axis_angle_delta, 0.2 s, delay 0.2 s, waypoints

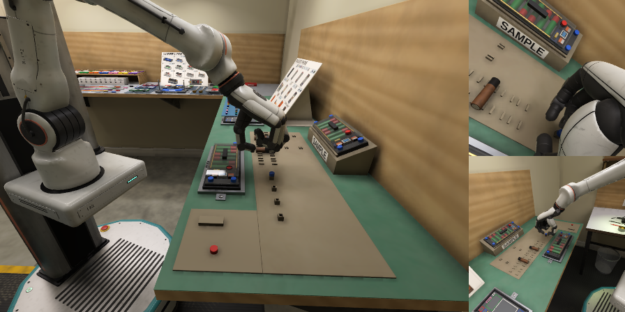R 621 179 875, -1 0 -100, 95 30 -1, 10, tips 24 44 154, 25 90 156, 9 61 105, -14 57 94, -30 55 85. Base. Camera 749 -343 1143, -32 83 -46, 93 37 1

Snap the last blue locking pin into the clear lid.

position: 4.8 -4.0 -2.2; rotation: -0.12 -0.32 0.94 1.8; gripper: 1.0; thumb: 0.0 -0.1 0.0; index: 0.0 -0.1 0.0; middle: 0.0 0.0 0.0; ring: 0.0 0.0 -0.1; little: 0.0 0.1 -0.1
base: 0.0 0.0 0.0
